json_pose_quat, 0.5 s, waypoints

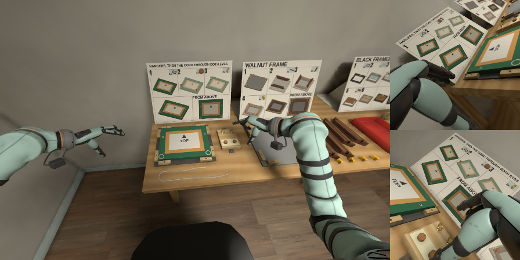R 454 -226 123, 17 32 -93, 86 42 30, 60, tips 13 -11 103, 13 89 104, 5 36 64. L 448 276 111, 12 -34 -94, -74 60 -31, 81, tips 13 10 103, 18 -89 104, 3 -90 105. Base. Head -5 42. Camera 134 -7 519, 66 -7 -75, -9 -100 1
{"right": {"position": [0.454, -0.226, 0.123], "rotation": [0.010, -0.507, -0.842, -0.185], "gripper": 0.060, "thumb": [0.013, -0.011, 0.103], "index": [0.013, 0.089, 0.104], "middle": [0.005, 0.036, 0.064]}, "left": {"position": [0.448, 0.276, 0.111], "rotation": [0.018, 0.412, -0.893, 0.179], "gripper": 0.081, "thumb": [0.013, 0.010, 0.103], "index": [0.018, -0.089, 0.104], "middle": [0.003, -0.090, 0.105]}, "base": [0.000, 0.000, 0.000], "head": [-0.087, 0.732]}

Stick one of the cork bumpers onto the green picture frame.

{"right": {"position": [0.457, -0.221, 0.106], "rotation": [0.033, -0.591, -0.783, -0.192], "gripper": 0.031, "thumb": [0.013, 0.010, 0.090], "index": [0.013, 0.068, 0.091], "middle": [0.005, 0.037, 0.062]}, "left": {"middle": [0.003, -0.089, 0.105]}}
